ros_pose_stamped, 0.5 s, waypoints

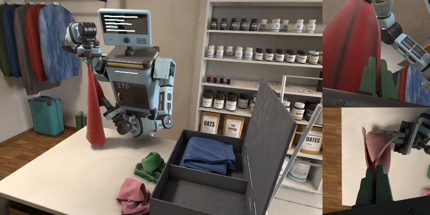R 480 -42 1246, -7 -3 -100, -34 94 0, 3. L 437 -7 1072, -6 -66 75, -100 9 1, 4. Base. Camera 1453 667 1467, -90 -28 -35, -31 95 4
right_pose: {position: {x: 0.4795, y: -0.0421, z: 1.2461}, orientation: {x: 0.173, y: -0.984, z: 0.009, w: 0.039}}
right_gripper: {position: 0.0030}
left_pose: {position: {x: 0.4365, y: -0.0066, z: 1.0724}, orientation: {x: 0.243, y: -0.262, z: 0.628, w: 0.692}}
left_gripper: {position: 0.0044}
base: {forward: 0.0000, left: 0.0000, turn_left: 0.000}

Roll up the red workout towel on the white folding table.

right_pose: {position: {x: 0.4795, y: -0.0423, z: 1.2464}, orientation: {x: 0.174, y: -0.984, z: 0.009, w: 0.038}}
right_gripper: {position: 0.0000}
left_gripper: {position: 0.0065}
base: {forward: 0.0000, left: -0.0001, turn_left: 0.000}
